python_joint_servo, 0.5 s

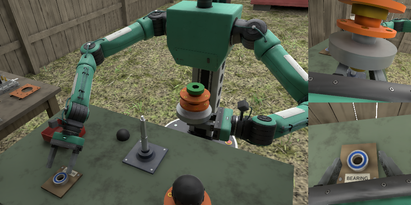R joints 79 28 -95 61 51 -32 -133, 901 -212 55, 77 14 -62, 17 -98 -1, 78. L joints 45 51 -41 94 144 -52 105, 637 187 240, 18 -98 0, -98 -18 -1, 35. Torso joints 549. Base. Camera 1201 391 715, -70 -43 -57, -50 87 -4
right.servo_j([1.376, 0.496, -1.659, 1.061, 0.888, -0.550, -2.328])
right.gripper.move(0.078)
left.servo_j([0.787, 0.884, -0.714, 1.646, 2.515, -0.904, 1.830])
left.gripper.move(0.035)
torso.move(0.549)
base.move(0.000, 0.000, 0.000)

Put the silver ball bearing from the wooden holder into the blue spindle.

right.servo_j([1.363, 0.465, -1.659, 1.014, 0.885, -0.533, -2.332])
left.servo_j([0.786, 0.884, -0.712, 1.647, 2.518, -0.904, 1.829])
left.gripper.move(0.000)
